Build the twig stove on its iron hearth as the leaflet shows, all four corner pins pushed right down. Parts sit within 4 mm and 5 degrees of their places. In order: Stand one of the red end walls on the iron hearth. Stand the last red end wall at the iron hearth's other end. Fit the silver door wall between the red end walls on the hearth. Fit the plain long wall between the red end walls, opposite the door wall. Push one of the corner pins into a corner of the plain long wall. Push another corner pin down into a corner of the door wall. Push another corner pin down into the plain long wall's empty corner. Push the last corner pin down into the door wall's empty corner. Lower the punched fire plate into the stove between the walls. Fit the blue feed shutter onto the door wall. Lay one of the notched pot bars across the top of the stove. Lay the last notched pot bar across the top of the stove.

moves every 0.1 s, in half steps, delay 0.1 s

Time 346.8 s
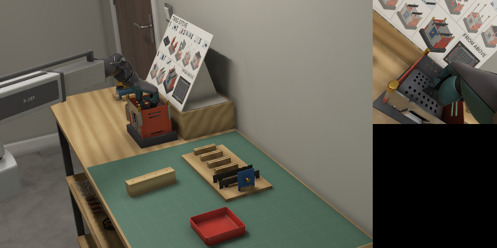C523 R444714790500600499593500536000t515541621i524553621m506554622r492529564l483531556e407661755

R501508499
R501502499
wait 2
Rt501509496i498495498m500496498r500500499
Rt499500500i500501500m500501500r500500501l501500500
Rt500499500r499500500l499500500
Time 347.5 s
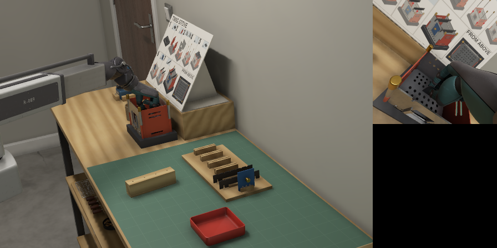C523 R443716790500600500593500536000t515540621i523554621m506554622r492529564l483531556e407663755

Rr500500499l499500500
Rt500499500i500500501m500501500r500500499l501500500
Ri500501501l501500500
R501498499t500495500i500505501m500505500r500500501l501500501
R501494499t500492500i500509501m500509500r500500505l500499505
R503484500t501491500i500510501m500510500r499501509l500500509
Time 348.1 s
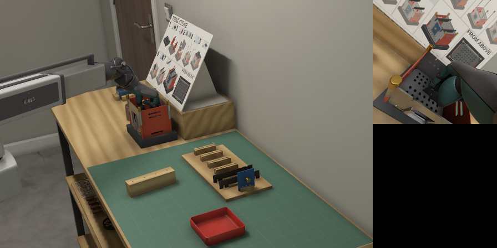C523 R443716790500600500593500536007t514536621i524558622m506558622r492528565l483531556e407663754

R503470500r499501506l500500506
R506446494500498500500t500496500r500501504l500501508
R510424487500494500500r500501503l500501506
R523424466500488500500r500501503l500501505
R538438442500480497500m501500500r500501503
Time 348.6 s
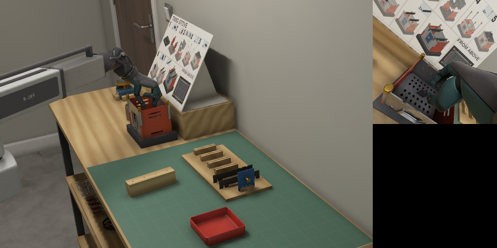C523 R445702788500600500592500540023t515528621i524566623m506567622r492530575l482531567e409650750

R553462418500470497500r500501502l500501502
R562484401497464497500l500501502
R568494395499462496500l500501502
R568500395499462496500
R566502394499462496500
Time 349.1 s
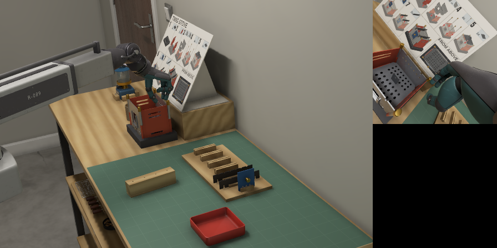C523 R459695766503600499578498563024t515528622i524567623m507567622r492531578l482532570e422645727

R566500394497462494500
R568500395497462494500
R568500395497462497500
R568502395497462497500
R568500395497462494500
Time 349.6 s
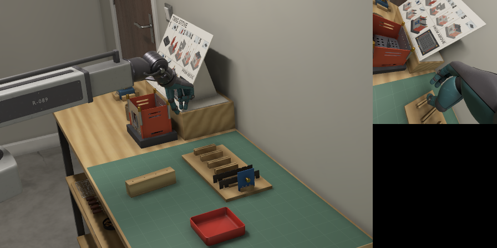C523 R477695737507600500550496586024t515528622i524567623m507567622r492531578l482532570e442646698

R568500395497462494500
R566500397496462496500
R565502395496460496500
R566502394499460496500
R568502395499462496500
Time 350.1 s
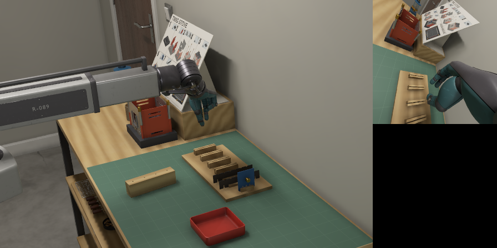C523 R497695705513599502511496599024t515528622i524567623m507567622r492531578l482532570e470646666

R568500395496462496500
R566502397496462496500
R566506399496462496500
R561524405497466497500
R553546418497470497500
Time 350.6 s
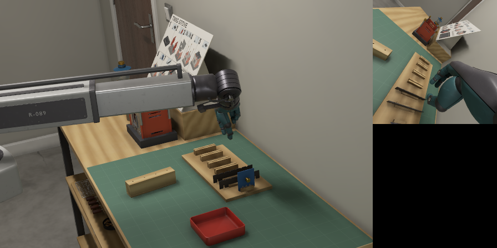C523 R516696676516599506475498597024t515528622i524567623m507567622r492531578l482532570e496648643

R537566443497480497500
R520576469497488500500
R510560487497494500500
R504538499
R499516501
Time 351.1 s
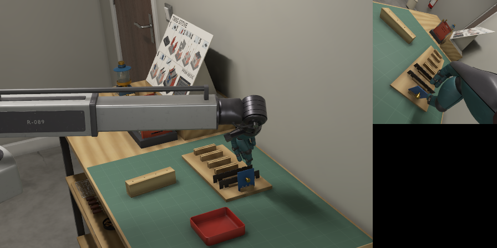C523 R523712665515599507461500592024t515528622i524567623m507567622r492531578l482532570e504660636

R499504501
hold
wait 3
R499500504
hold
hold
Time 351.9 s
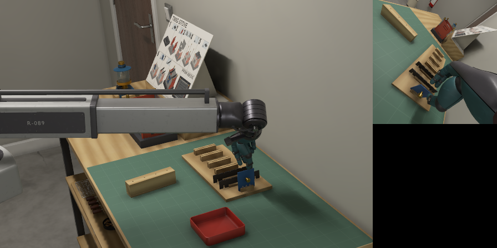C523 R523714665516599506462500592024t515528622i524567623m507567622r492531578l482532570e504662636

hold
R501506501t500503500i500499500m500498500
R501514501t500504500i500497500m500496500
R500526500
R500532500t500500501m500500501
R501528501t501505499i499499500m500499500l501500500
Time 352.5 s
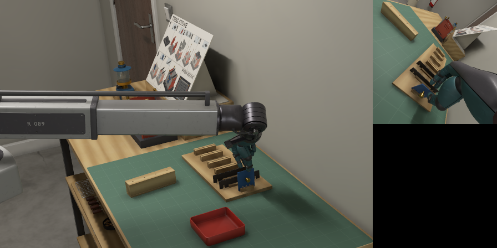C523 R523718665516599506462500592017t515532622i524564623m507563622r492531578l482532570e504666636

R501518501t500500501i500501500l500500501
R500508500t500502499i499500500
Rt501509497i500496499m499495498r500499497l501500498
Rt500499500i500498500m500500501r499500500l501500500
Rt500503499m500499500r500500499
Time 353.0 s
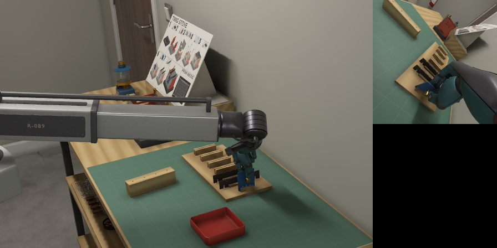C523 R523722665516599506462500592009t516537620i523562622m506561622r492531577l482532569e504668636

Rt499496502i500503501m500501501r500500501
Rt500502501i500499500m500497500
Ri500496499m500496500
Rt500504500i500495499m500496500
Rt500504500m500496500
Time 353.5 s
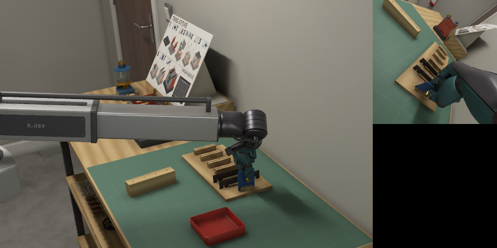C523 R523722665516599506462500592007t515537622i523560622m506558623r492531578l482532570e504668636

Rt500504500i500499500m500496500
Rt500504500m500496500
Rt500499500i500499500m500501500
Ri500496499m500501500
hold
Ri500496499
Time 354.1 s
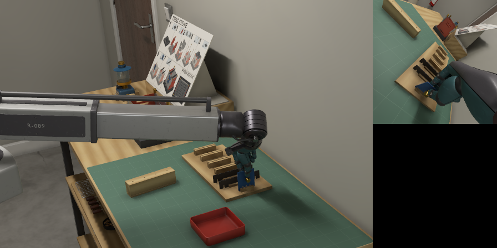C523 R523722665516599506462500592002t515539622i524557622m506556623r492531578l482532570e504668636

Ri500498500
Rt501507497i499498499m500496498r500500499
Rt502514494i498495498m499492496r500499496l501500497
Rt502519491i498491497m499490495l502499496
Rt502517493r500499496
Rr500499496l502499496
